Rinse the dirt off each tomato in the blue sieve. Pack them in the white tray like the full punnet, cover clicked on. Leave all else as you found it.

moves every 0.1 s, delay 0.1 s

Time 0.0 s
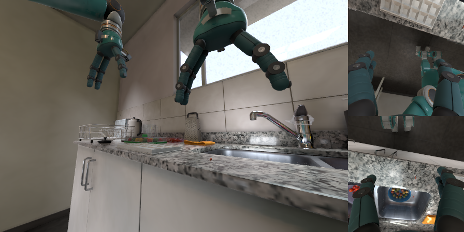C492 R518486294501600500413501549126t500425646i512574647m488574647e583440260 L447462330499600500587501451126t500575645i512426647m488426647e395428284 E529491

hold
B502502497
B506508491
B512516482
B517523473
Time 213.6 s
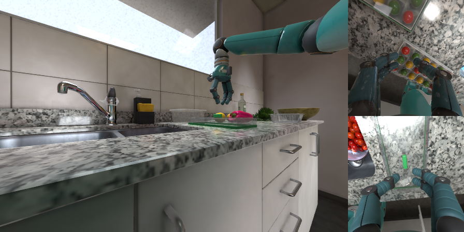C500 R550484377500600500587500549025t500478645i512521647m488521647e595450322 L361486228500600500544500590031t500524646i512477647m488477646e381451161 E466500

hold
R497509507500499500500
R493519513500497501500
R493527513
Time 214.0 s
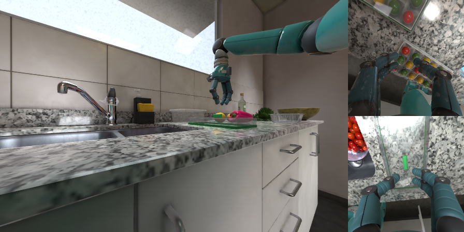C500 R549486378500600500587500549025t500478645i512521647m488521647e595450323 L361486228500600500544500590031t500524646i512477647m488477646e381451161 E466500

R495529509501498500500e498501502
R498519505
R499506501
hold
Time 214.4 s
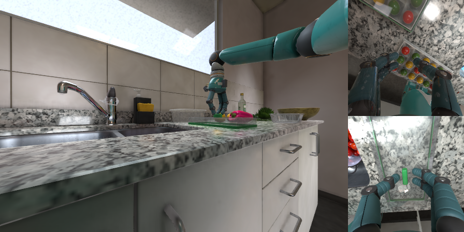C500 R547496382500600500585500552025t500478645i512521647m488521647e593451324 L361486228500600500544500590031t500524646i512477647m488477646e381451161 E466500

hold
hold
R500502500
R500504500
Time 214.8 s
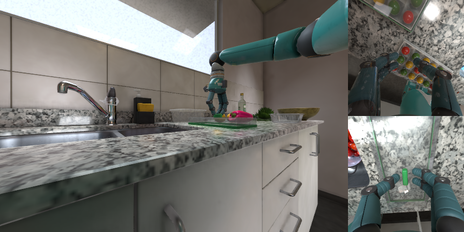C500 R547496382500600500585500552025t500478645i512521647m488521647e594451324 L361486228500600500544500590031t500524646i512477647m488477646e381451161 E466500

R501506500
R501506500
R500505500
R500505500
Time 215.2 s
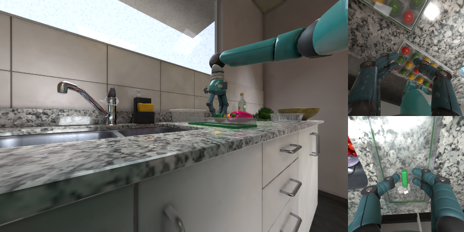C500 R547499382500600500585500552025t500478645i512521647m488521647e594451324 L361486228500600500544500590031t500524646i512477647m488477646e381451161 E466500

R500500500
hold
hold
hold
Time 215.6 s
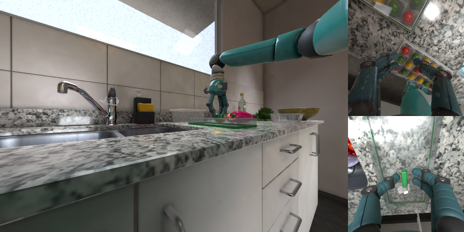C500 R547499382500600500585500552025t500478645i512521647m488521646e594451324 L361486228500600500544500590031t500524646i512477647m488477646e381451161 E466500

hold
hold
R500500500499500500500t500504500i500495500m500495500
hold
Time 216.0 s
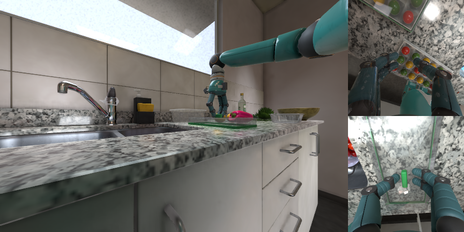C500 R547499382500600500585500552025t500478645i512521647m488521646e594451324 L361486228500600500544500590031t500524646i512477647m488477646e381451161 E466500

Rt500504500i500495500
Rt500504500i500494500m500495500
Rt500504500i500495500m500495500
Rt500499500i500494500
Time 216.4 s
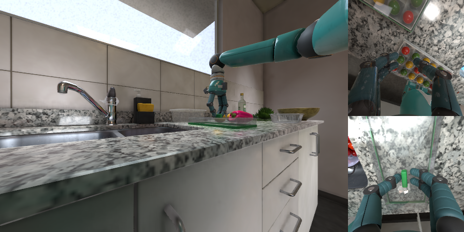C500 R547499382500600500585500552016t500482645i512516647m488516646e594451324 L361486228500600500544500590031t500524646i512477647m488477646e381451161 E466500

Ri500494500m500495500
Ri500494500m500495500
Ri500494500m500495500
Ri500494499m500495500
